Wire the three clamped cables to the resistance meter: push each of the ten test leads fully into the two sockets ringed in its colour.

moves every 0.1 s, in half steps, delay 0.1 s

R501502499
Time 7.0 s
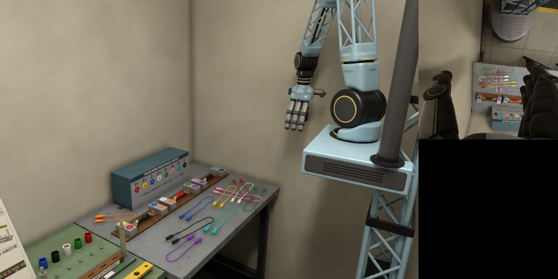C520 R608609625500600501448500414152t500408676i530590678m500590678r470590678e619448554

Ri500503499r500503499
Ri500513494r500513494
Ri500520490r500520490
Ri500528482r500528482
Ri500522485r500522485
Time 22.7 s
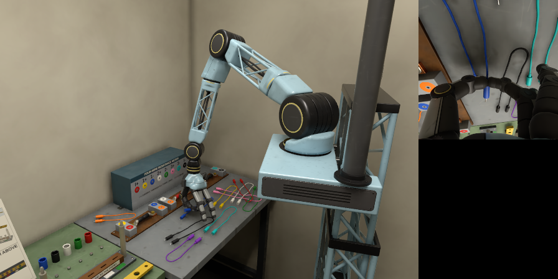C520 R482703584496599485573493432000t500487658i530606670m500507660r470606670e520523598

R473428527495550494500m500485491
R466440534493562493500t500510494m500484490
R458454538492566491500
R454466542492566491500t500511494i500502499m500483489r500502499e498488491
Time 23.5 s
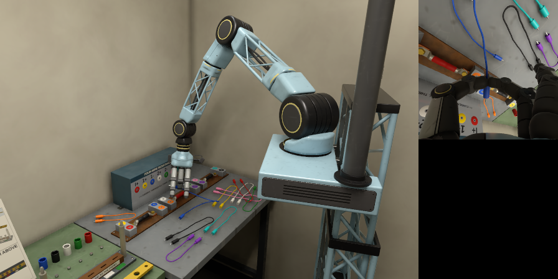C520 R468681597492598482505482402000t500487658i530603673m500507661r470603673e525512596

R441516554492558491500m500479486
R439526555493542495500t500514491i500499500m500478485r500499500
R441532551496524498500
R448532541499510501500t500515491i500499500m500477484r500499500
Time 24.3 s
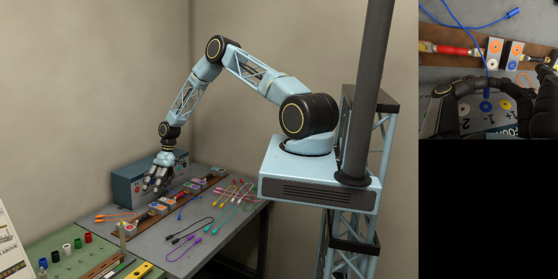C520 R446689616488597478454475415000t500487658i530604671m500507661r470604671e515530599

Rt500512493i500493504m500481488r500493504
Rt500511493i500493504m500482488r500493504
Ri500494503r500494503
hold
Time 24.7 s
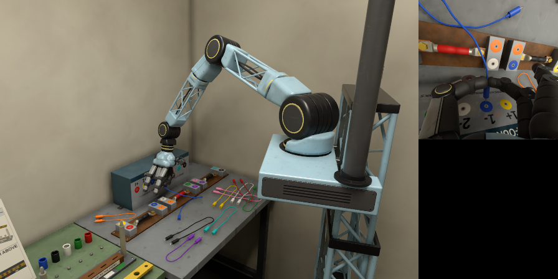C520 R446689616488597479453476415000t500487659i530599674m500507661r470599674e515530598

hold
R496498498496504496500
R492496497492508488500
R489496497491508487500
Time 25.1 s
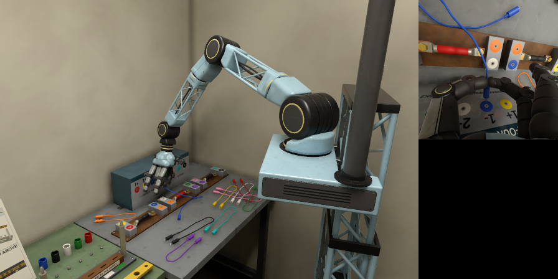C520 R446689616489597479452476415000t500487659i530595676m500507661r470595676e514530598

R490496498491508487500
R491496502
R490498504
R490500507
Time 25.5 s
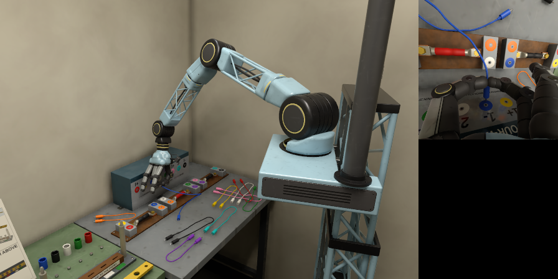C520 R443688616496596473446475420000t500487659i530595676m500507661r470595676e510533596

R491500505
R494500505
R494498505t500512492m500481487
R493494507t500514491m500478484
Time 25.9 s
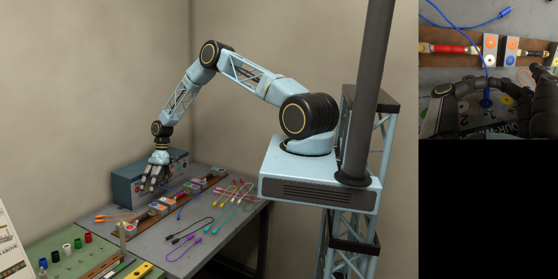C520 R442688616496596473446475420000t500487659i530595676m500507661r470595676e509535596

R491492508500500500500t500516489m500475481
R488488508t500518487m500472478
R488486508t500520486m500469475
R487488509t500522484m500467472
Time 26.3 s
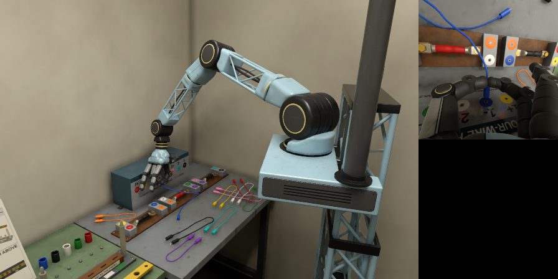C520 R442687617497596472446475420000t500487659i530595676m500507661r470595676e509535596

Rt500520486i500501500m500470476r500501500
Rt500519487i500502499m500472478r500502499
Rt500517489i500504498m500475481r500504498
Rt500514490i500506497m500478484r500506497
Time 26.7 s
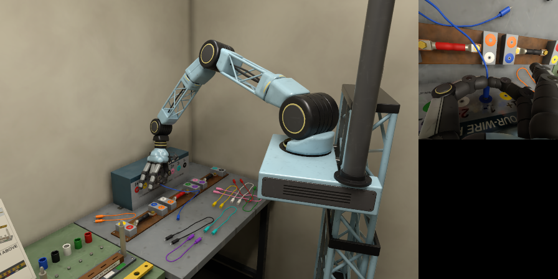C520 R441686618496596473446475420000t500487659i530595676m500507661r470596676e509534596

Rt500514491i500507496m500478485r500507496
hold
Rt500515490i500504498m500477484r500505497
R497496503501500501500
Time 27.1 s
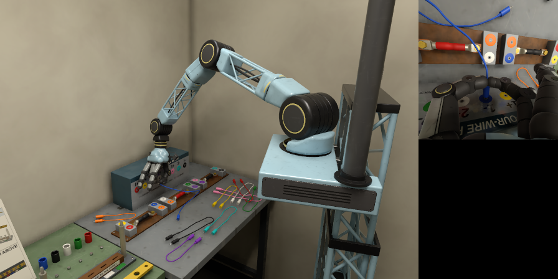C520 R441686618496596473446475420000t500487659i530603672m500507662r470602672e509534596

R493494504508494512500t500516489m500476482r500502499
R490494507514488522500
R488492508512490519500t500517488m500475481
R482492510i500499500m500474481r500499501
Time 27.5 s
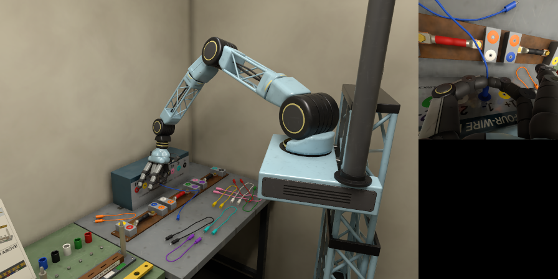C520 R441686618491597477451475416000t500487660i530604671m500507662r470604671e512532597

R478494514t500518487i500498501m500473480
R478496514
R482492513t500520486m500472478r500498501
hold
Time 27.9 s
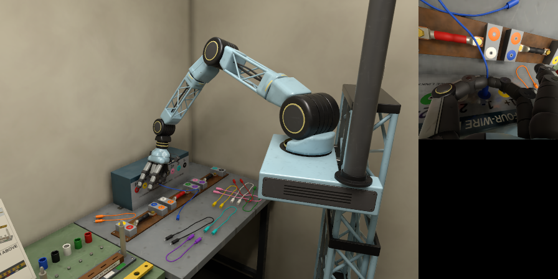C520 R440686619488597478453475415000t500487660i530603672m500507662r470604672e513532598

Rt500520485i500498501m500471477r500497501
R481492512t500521485m500470476r500498501
hold
Rt500522484i500498501m500469475r500498501
Ri500497501m500468474
hold
R482492510t500523482i500498501m500467472r500498501
R490492507
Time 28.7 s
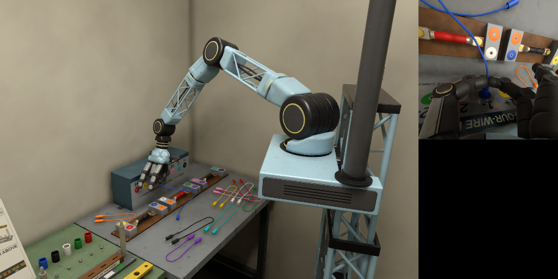C520 R440686619488597478453475415000t500487660i530599674m500507662r470599674e513532598

R497492500i500499501r500498501
R499492499t500516487i500506497m500476480r500506497
R499494499501498501500t500502495i500516491m500496492r500516491
Rt500492497i500521487m500511497r500521487
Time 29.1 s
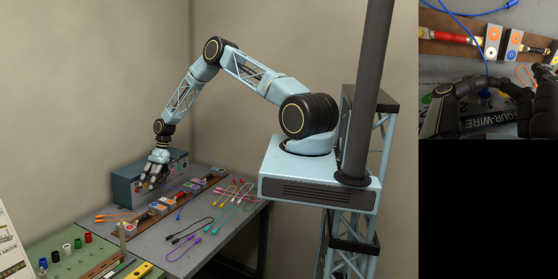C520 R440686619488597479453475415000t500487660i530598675m500507662r470598675e513531597

R499494501t500490497i500519487m500515498r500519487
R500494503t500491498i500513490m500515501r500513490
Rm500507502r500507494
Rt500498500
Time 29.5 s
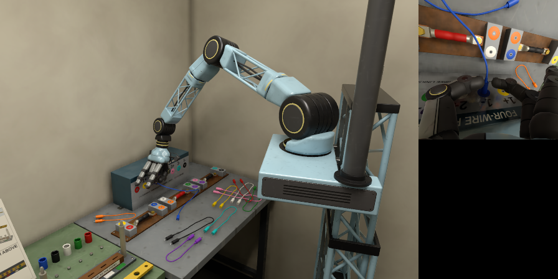C520 R439685619487597479454475415013t500480658i530620661m500517659r470620661e513531597

Rt500500501
Rt500501501m500499500r500502498
R500500497
hold
hold
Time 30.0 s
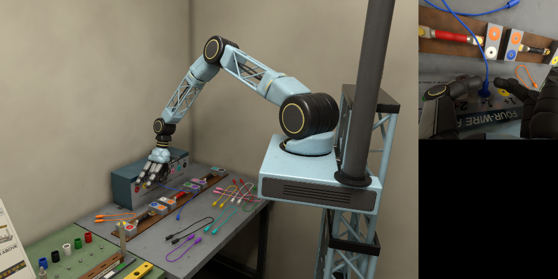C520 R440686619487597479454475415020t500477658i530624657m500520660r470623659e513531597

R509472492
R521450478500498500500
R534460442501490499500
R545492403501478499500e497448473
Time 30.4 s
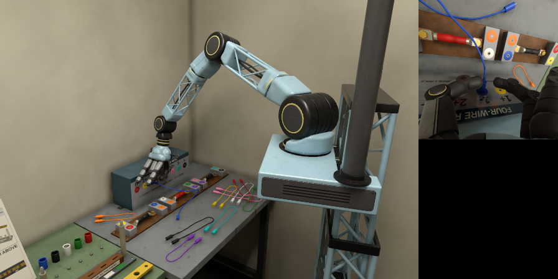C520 R441680617487597479455476414019t500477658i530624657m500520660r470623659e515525596

R544512385501468499500
R547516385503462497500
R548524386503460497500
R544534390500462497500
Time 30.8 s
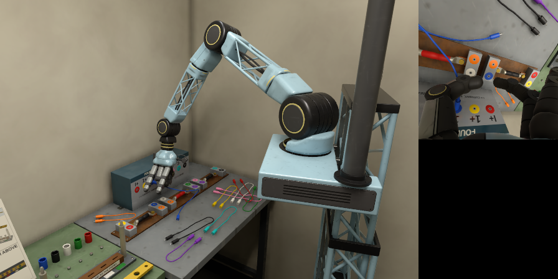C520 R451681595493598479473478406019t500478658i530624657m500520660r470623659e514516590

R534548407500468497500
R528558429499476499500
R518558457499484499500
R508550482
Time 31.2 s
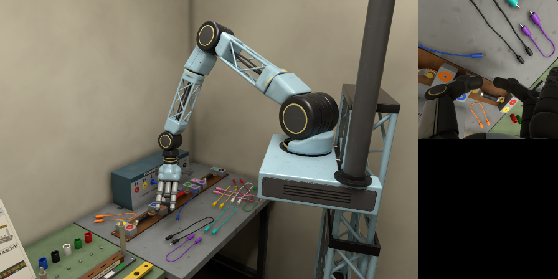C520 R458689577498598479494479402019t500478658i530624657m500520660r470623659e506518586

R503528494500498500500
hold
hold
R500500500
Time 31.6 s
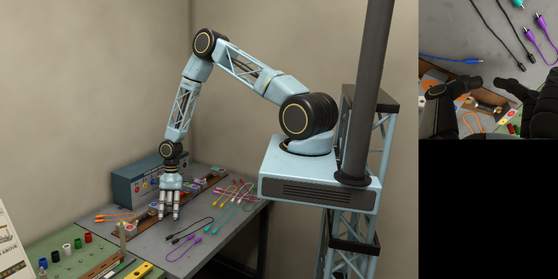C520 R460698573500598479500479402019t500478658i530624657m500520660r470623659e503523587

hold
hold
hold
R501518499
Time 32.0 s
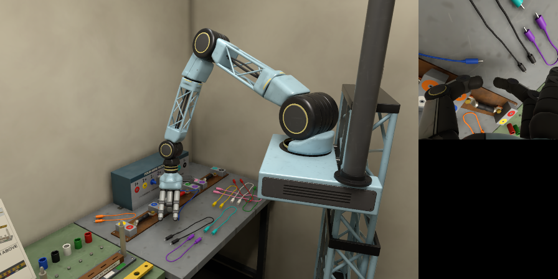C520 R460698573500598479499479402019t500478658i530624657m500520660r470623659e503524587

R501538499
R500548497500498500500
R500542497
R501536499
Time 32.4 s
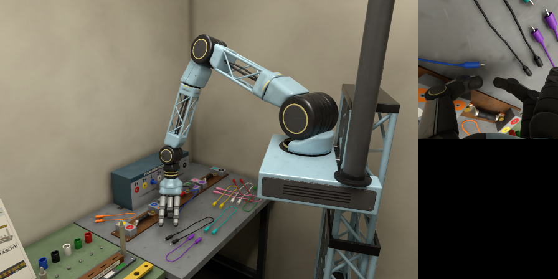C520 R460705572500598479500479402019t500478658i530624657m500520660r470623659e501529588

R503526500
R511514501
R521504500
R527500500
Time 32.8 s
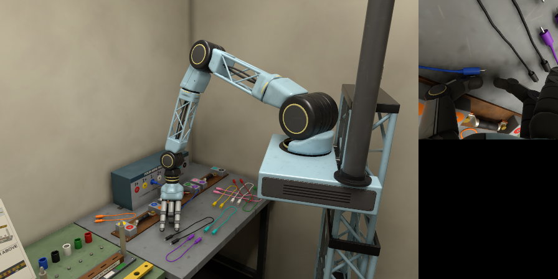C520 R462710572500598479500479402019t500478658i530624657m500520660r470623659e500534589

R527498500
R527498500
R527500500
R525500501
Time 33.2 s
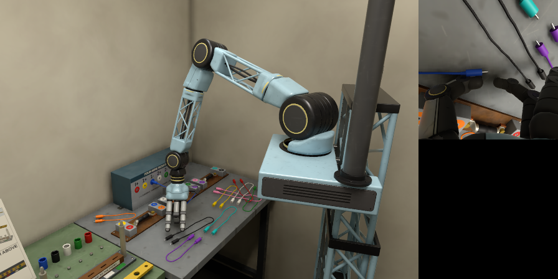C520 R467710572500598479500479402019t500478658i530624657m500520660r470623659e502533590

R526500498
R527498497
R524496500
R511488501
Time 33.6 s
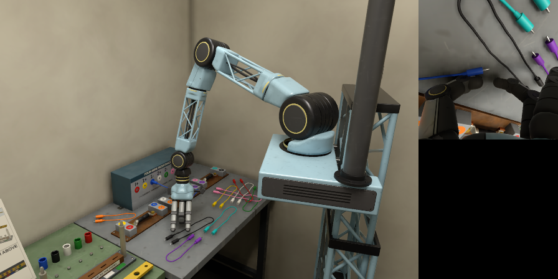C520 R473710572500598479500479402019t500478658i530624657m500520660r470623659e504532591

R499478501
R493464501
R496456501
R499468499e501470486
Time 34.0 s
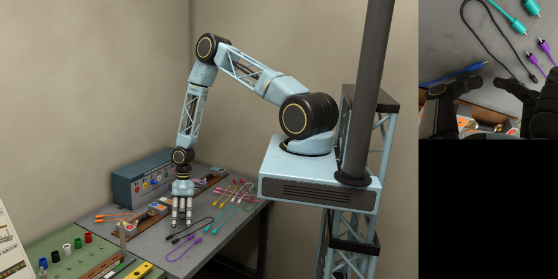C520 R473706572500598479500479402019t500478658i530624657m500520660r470623659e506528591

Re496486490
R499500499
hold
hold
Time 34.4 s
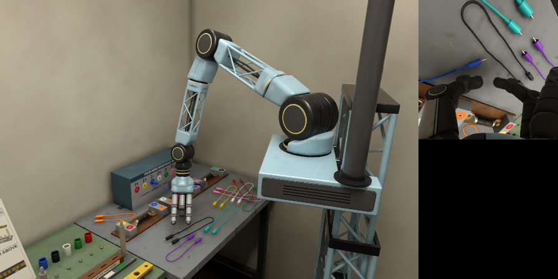C520 R473702572500598479500479402019t500478658i530624657m500520660r470623659e506524589

hold
R501490501497528506500
R504478504492558512500
R508474506488578514500
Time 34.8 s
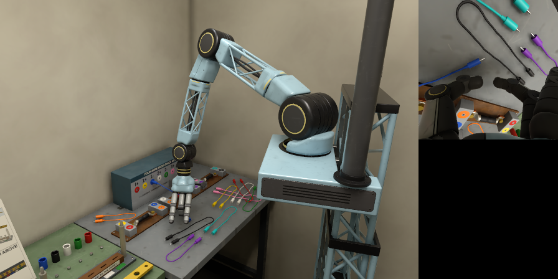C520 R473700572495597478488477403019t500478658i530624657m500520660r470623659e508523591

R505480506484586509500
R504484504479590503500
R504484504474590502500
R505484506472588499500
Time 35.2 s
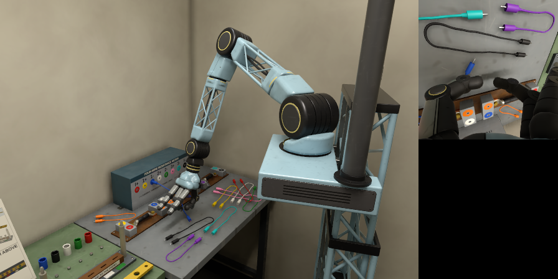C520 R473696573475594476436466432019t500478658i530624657m500520660r470623659e527523602

R506486503469586496500
R501486504468586491500
R503486506465586488500
R504488507464584487500
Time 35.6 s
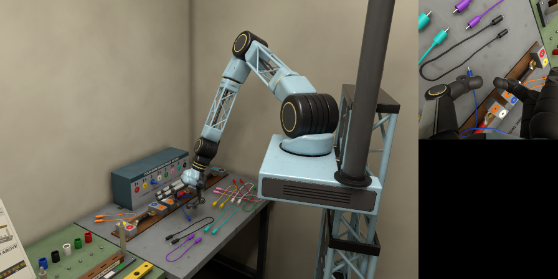C520 R474693574465590476410460484019t500478658i530624657m500520660r470623659e544527610

R504492507463582485500
R502492509463582483500
R504494510463582480500
R505496512463582477500
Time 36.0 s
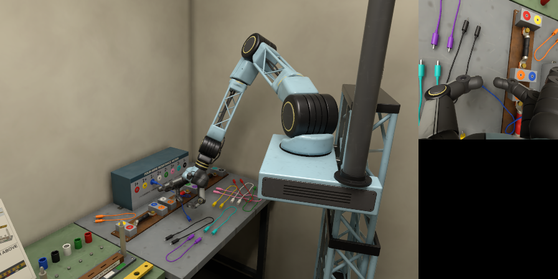C520 R475691576459588475420479556019t500478658i530624657m500520660r470623659e554529613

R505498512464580476500
R502498511466580474500
R502496511468580470500
R505498512470578470500
